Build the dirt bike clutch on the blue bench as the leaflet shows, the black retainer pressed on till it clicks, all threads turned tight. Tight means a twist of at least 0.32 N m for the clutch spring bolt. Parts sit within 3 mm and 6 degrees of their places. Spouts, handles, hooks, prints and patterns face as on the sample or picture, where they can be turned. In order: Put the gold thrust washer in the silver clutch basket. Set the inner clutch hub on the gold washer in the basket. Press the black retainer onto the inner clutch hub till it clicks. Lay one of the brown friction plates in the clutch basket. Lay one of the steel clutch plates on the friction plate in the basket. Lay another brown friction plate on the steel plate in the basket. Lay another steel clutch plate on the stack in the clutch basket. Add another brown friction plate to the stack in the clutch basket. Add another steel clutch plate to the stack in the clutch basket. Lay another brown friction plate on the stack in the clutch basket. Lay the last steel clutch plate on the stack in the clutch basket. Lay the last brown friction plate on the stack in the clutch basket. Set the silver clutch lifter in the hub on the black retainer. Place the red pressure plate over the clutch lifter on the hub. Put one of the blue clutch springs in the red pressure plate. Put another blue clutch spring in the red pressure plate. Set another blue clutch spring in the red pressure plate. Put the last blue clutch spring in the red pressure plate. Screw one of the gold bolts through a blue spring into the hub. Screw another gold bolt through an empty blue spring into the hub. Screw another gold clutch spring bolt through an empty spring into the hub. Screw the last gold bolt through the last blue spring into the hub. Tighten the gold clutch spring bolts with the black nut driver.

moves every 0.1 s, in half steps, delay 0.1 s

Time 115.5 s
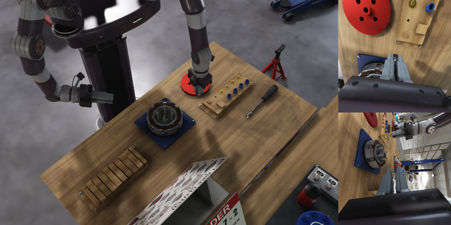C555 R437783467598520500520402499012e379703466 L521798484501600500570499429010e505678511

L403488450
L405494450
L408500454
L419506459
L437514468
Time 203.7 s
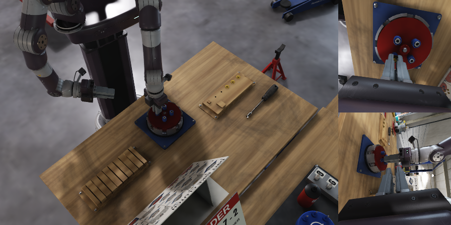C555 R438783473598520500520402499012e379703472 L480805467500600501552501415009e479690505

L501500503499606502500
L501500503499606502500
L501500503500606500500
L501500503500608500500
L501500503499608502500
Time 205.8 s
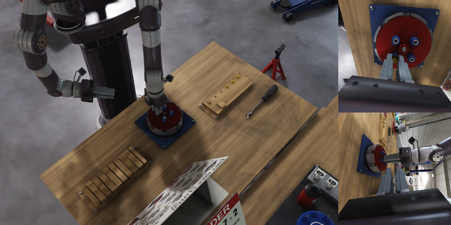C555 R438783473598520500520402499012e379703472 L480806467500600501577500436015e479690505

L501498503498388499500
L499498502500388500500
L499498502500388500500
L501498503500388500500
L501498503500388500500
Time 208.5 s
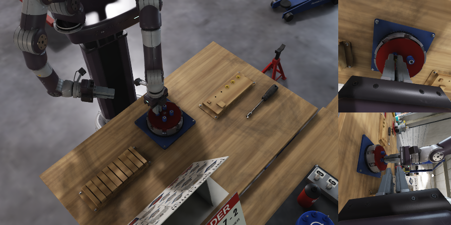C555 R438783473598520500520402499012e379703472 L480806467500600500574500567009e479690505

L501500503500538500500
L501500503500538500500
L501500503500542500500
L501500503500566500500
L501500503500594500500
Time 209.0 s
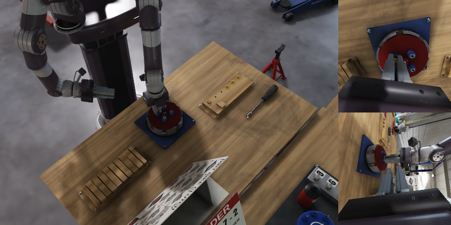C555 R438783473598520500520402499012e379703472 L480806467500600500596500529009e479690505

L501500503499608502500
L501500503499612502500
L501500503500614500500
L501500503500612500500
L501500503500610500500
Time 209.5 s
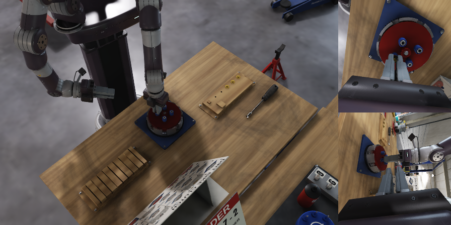C555 R438783473598520500520402499012e379703472 L481806467500600500573500432009e479690505

L501500503500610500500
L501500503500612500500
L501500503500608500500
L501500503500586500500
L501500504500562500500
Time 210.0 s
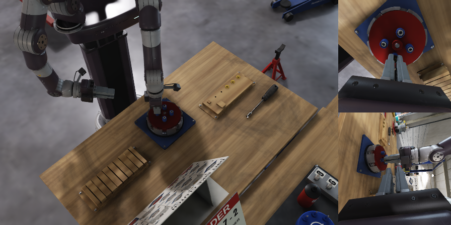C555 R438783473598520500520402499012e379703472 L481806467501600500486500401009e479690505

L501500504500550500500
L501500504500546500500
L501500504500544500500
L501500504502544501500
L501500504502546501500
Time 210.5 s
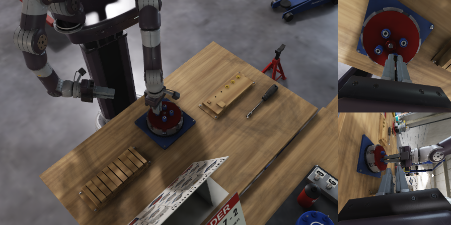C555 R438783473598520500520402499012e379703472 L481806467501600500445500416009e479690505

L501500503500546500500
L501498503500484500500
hold
hold
hold
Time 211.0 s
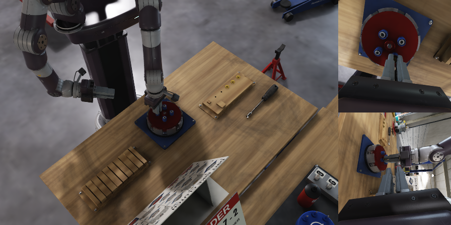C555 R438783473598520500520402499012e379703472 L481806467500600500443501418009e479690505

hold
L501498503500498500510
L501498503500498500509
hold
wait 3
L499488504
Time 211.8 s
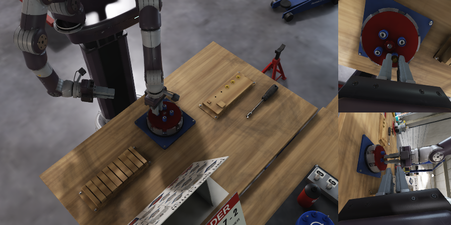C555 R438783473598520500520402499012e379703472 L481806467500600501444501417018e479690505

L501478504498498499500
L510466508498486499500
L523460514500468500500
L536466523500442500500
L547478529500420500503
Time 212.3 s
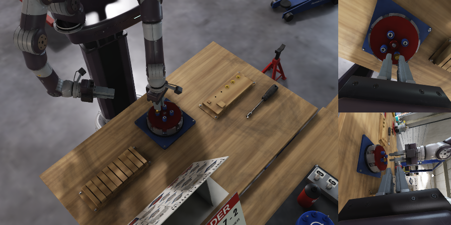C555 R438783473598520500520402499012e379703472 L485798469501600500466500406018e482682508

L554486533500408500500
L558492535502404501500
L558496535502404501500
L556498534501404498500
L556498534501404498500
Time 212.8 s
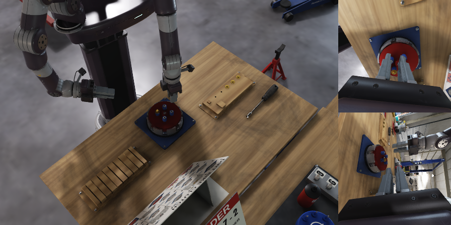C555 R438783473598520500520402499012e379703472 L500796478500600500552500414021e492678512

L558498535501404498503
L558498535501406498500
L558500535501404498503
L556502534500404500500
L556502534500404500500
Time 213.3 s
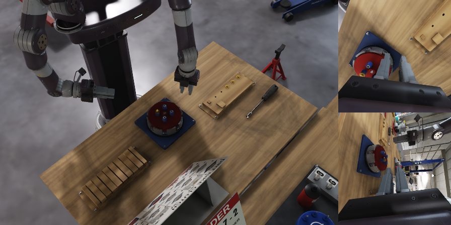C555 R438783473598520500520402499012e379703472 L517796488499600500600501496025e503677517

L556506534501404498500
L556510534501404498500
L555514532501406498500
L555518532501404498504
L553522531501404498500
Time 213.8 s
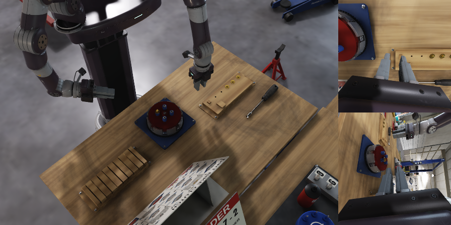C555 R438783473598521500521402499012e379703472 L532800496500600500564500577029e514680522

L550526532500404500500
L551526530501404498500
L551528530501404498500
L551528530501406498500
L551528530499404497503
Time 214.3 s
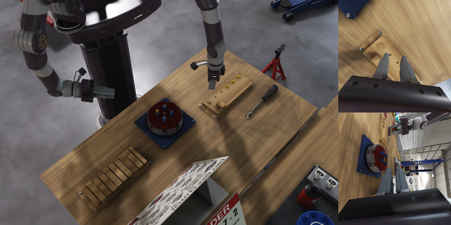C555 R438783473598521500521402499012e379703472 L545807503499600501489499599029e524688527

L549528530499404497500
L549528530501404498500
L549528530501406498500
L548528527501408498500
L542524525501420498500
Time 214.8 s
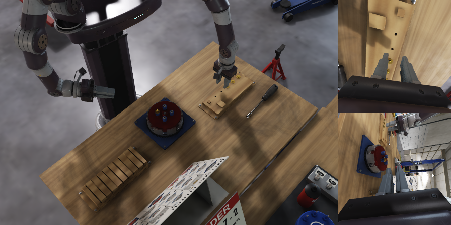C555 R438783473598521500521402499012e379703472 L558816511499600500415499553032e533697533

L534518518501438498503
L518508510499464497500
L504502506
hold
L497498501500500500500
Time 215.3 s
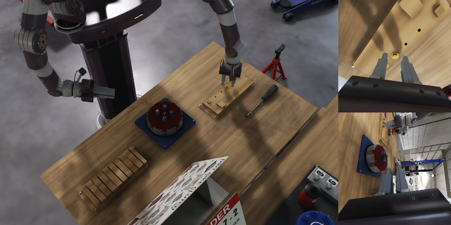C555 R438783473598521500521402499012e379703472 L563819514500600500403500526035e535701535

hold
hold
hold
L499506502500502500489
L499514502500502500487
L499518502
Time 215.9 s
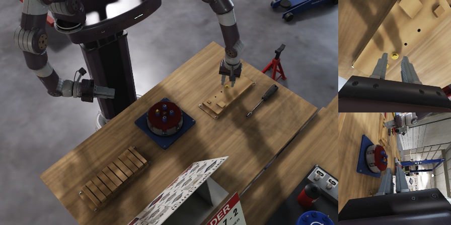C555 R438783473598521500521402499012e379703472 L563820514500600500404500526022e535702535

L499518502500500500495
L499512502
L499504502
hold
L499500502500500500483
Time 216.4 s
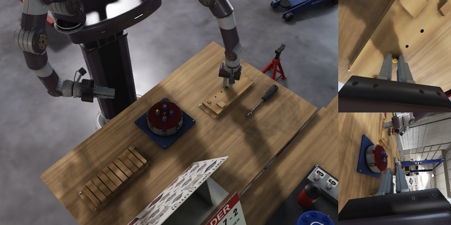C555 R438783473598521500521402499012e379703472 L563823514499600500404499527017e535705535

hold
hold
hold
L499496502
L499484502
L496468499
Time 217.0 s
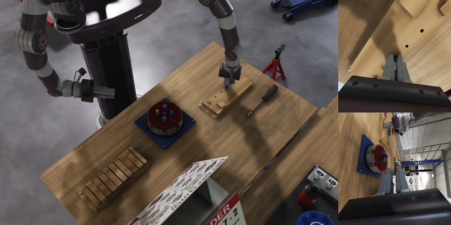C555 R438783473598521500521402499012e379703472 L563822514500600500404500527009e535704535

L484452492500502500500
L468442483
L446440467500504500500
L430442453
L418448444500506500500
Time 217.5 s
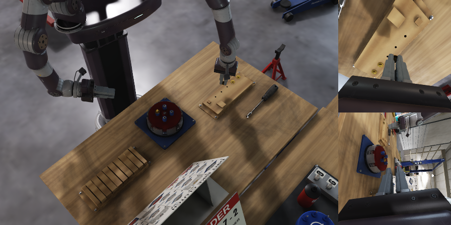C555 R438783473598521500521402499012e379703472 L552808506501600500404501529009e528689530

L414456443501506503500
L408468441501506503500
L408480441499506502500
L407492438499506502500
L407496438499504502500
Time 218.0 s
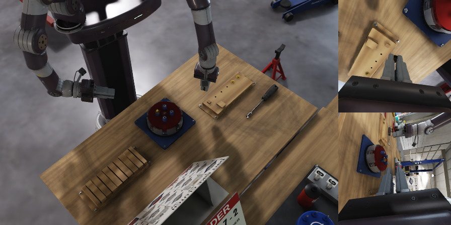C555 R438783473598521500521402499012e379703472 L528800490500600501406500534009e511682519

L407496438499504502500
L407492438497506501500
L407488438497506501500
L411488440499506502500
L426504451
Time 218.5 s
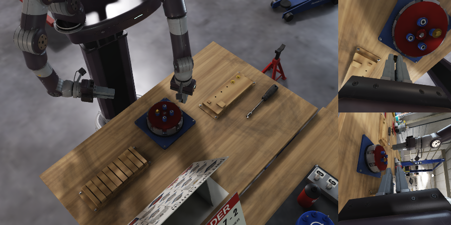C555 R438783473598521500521402499012e379703472 L504798472500600500408500539009e494683510

L443520463500502500500
L469516481498502499500
hold
hold
L501500503
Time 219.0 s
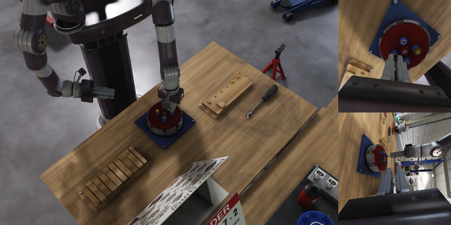C555 R438783473598521500521402499012e379703472 L496801467500600500408500540009e489687507

hold
hold
L501500503
L502502505
L502504505
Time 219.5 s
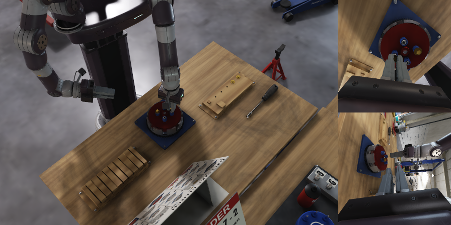C555 R438783473598520500520402499012e379703472 L496802467500600500408500540009e489687507

L501506504
L501504503
L501502503
hold
L499500504
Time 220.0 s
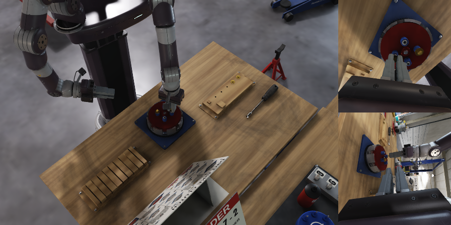C555 R438783473598520500520402499012e379703472 L496803467500600500408500540009e489688507

hold
L499500502
hold
L501500503
L501504503
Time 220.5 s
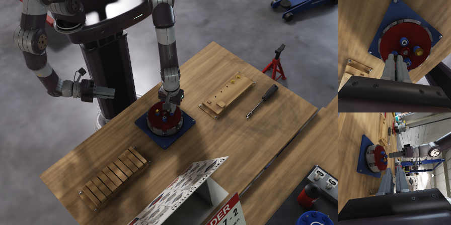C555 R438783473598520500520402499012e379703472 L496803467500600500408500540009e489689506

L501508503
L501508503
L501508503
hold
L501498503
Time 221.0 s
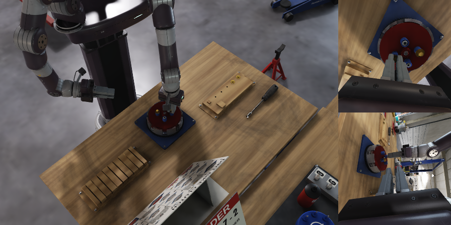C555 R438783474598520500520402499012e379703472 L496805467500600500408500540009e489690506

hold
hold
hold
hold
hold
L499498502499544502500
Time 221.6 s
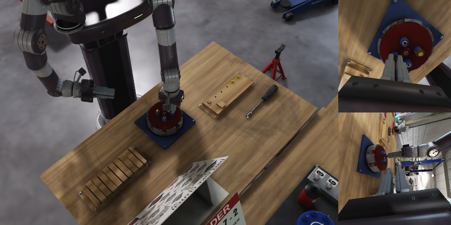C555 R438783473598520500520402499012e379703472 L496805467500600500408500540009e489690506

L499498502499590502500
L501498503499606502500
L501498503499606502500
L501498503500606500500
L501498503502606501500
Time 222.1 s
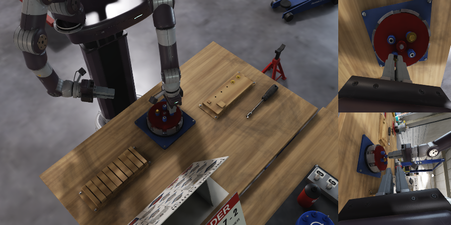C555 R438783473598520500520402499012e379703472 L496805467500600500477500597009e489690506

L499498502502608501500
L499498502499608502500
L499498502499608502500
L501498503500606500500
L501498503500606500500
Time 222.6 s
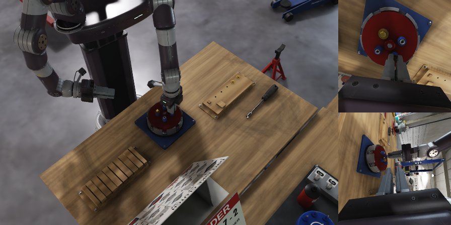C555 R438783473598520500520402499012e379703472 L496805467500600500570500571009e489690506

L501498503500606500500
L501498503500608500500
L499500502500608500500
L499500502500606500500
L499500502502608501500
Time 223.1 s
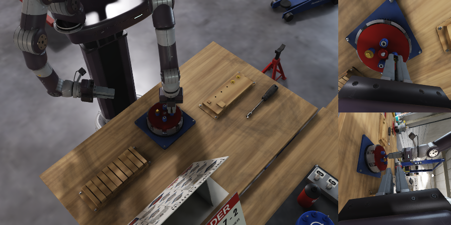C555 R438783473598521500521402499012e379703472 L496805467501600500598499480009e489690506

L501500503502608501500
L501500503499608502500
L501500503499606502500
L501500503500608500500
L499500502500608500500
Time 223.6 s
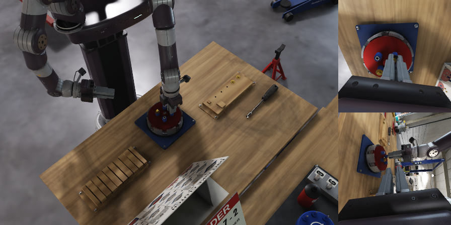C555 R438783473598520500520402499012e379703472 L496805467500600500534500406009e489690506

L499500502499606502500
L501500503499608502500
L501500503499606502500
L501500503500608500500
L501500503500602500510
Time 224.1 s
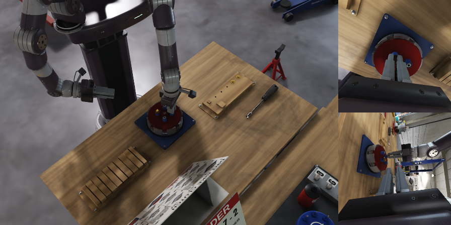C555 R438783473598520500520402499012e379703472 L496805467500600500439500420009e489690506

L499498502499564502506
hold
L501498503
hold
hold
L499498504498456499500
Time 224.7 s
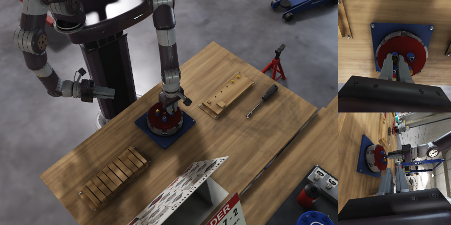C555 R438783473598520500520402499012e379703472 L496805467499600500420500440015e489690506

L501498503499410497500
L501498503501394498500
L501498503500392500500
L501498503500392500500
L501498503500392500500
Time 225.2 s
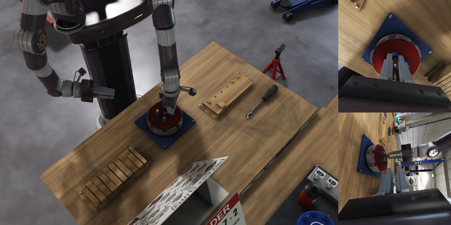C555 R438783473598520500520402499012e379703472 L496805467500600500490500401015e489690506

L499498502500394500500
L499498502500394500500
L501498503501392498500
L501498503501392498500
L501498504498394499500
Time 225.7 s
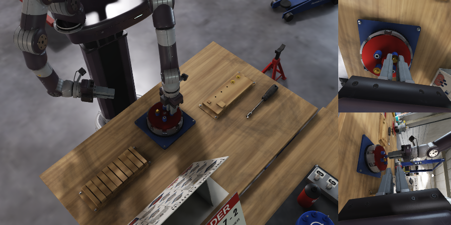C555 R438783473598520500520402499012e379703472 L496805467501600500584500446015e489690506

L501498504498394499500
L501498503500392500500
L499498502500392500500
L501498503500392500500
L501498504500394500500
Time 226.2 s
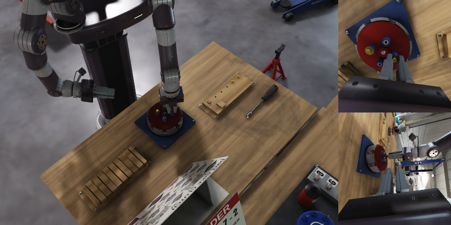C555 R438783473598520500520402499012e379703472 L496805467500600500594500533015e489690506

L501498503500392500500
L499498502500394500500
L499498502501394498500
L499500504501392498500
L501500504498392499500
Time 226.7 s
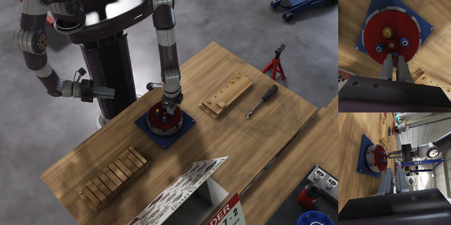C555 R438783473598520500520402499012e379703472 L496805467500600501523499597015e489690506

L501498503498392499500
L501498503500392500500
L501498503500392500500
L501498504499394497500
L499498504499400497500
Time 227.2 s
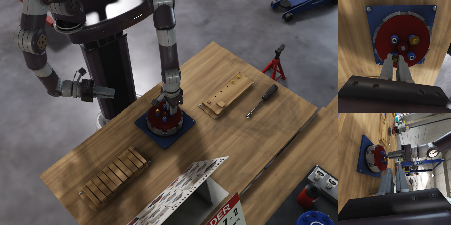C555 R438783473598520500520402499012e379703472 L496805467499600500430499571015e489690506

L499498502500438500500
L500498500500478500500
L501498503
L501498504500500500485
hold
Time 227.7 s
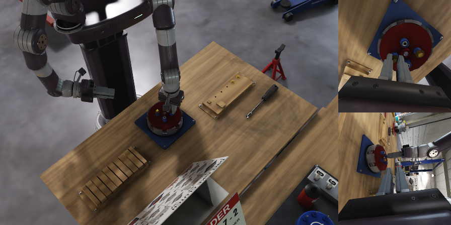C555 R438783473598520500520402499012e379703472 L496805467500600500408500540014e489690506

hold
hold
L499498502500508500500
L499498502499546502500
L501498503499586502500
